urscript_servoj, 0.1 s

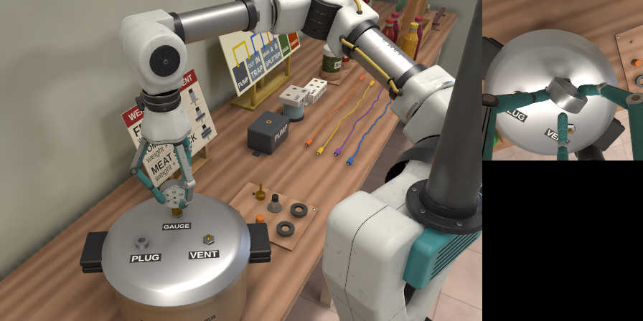R joints 112 9 -94 92 -70 88 22, 411 125 265, -1 0 -100, -50 -86 0, 40, tips 0 -24 199, 29 15 200, -19 11 198. Torso joints 339. Camera -148 408 822, 62 -49 -61, -62 -78 0
servoj([1.9619, 0.1593, -1.6435, 1.6088, -1.2239, 1.5446, 0.3894])
rq_move(197)
set_thumb([0.000, -0.024, 0.199])
set_index([0.029, 0.015, 0.200])
set_middle([-0.019, 0.011, 0.198])
set_torso([0.339])

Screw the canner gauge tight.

servoj([1.9419, 0.1603, -1.6169, 1.5979, -1.2426, 1.5728, 0.1342])
rq_move(184)
set_thumb([0.000, -0.030, 0.200])
set_index([0.027, 0.016, 0.200])
set_middle([-0.026, 0.015, 0.199])
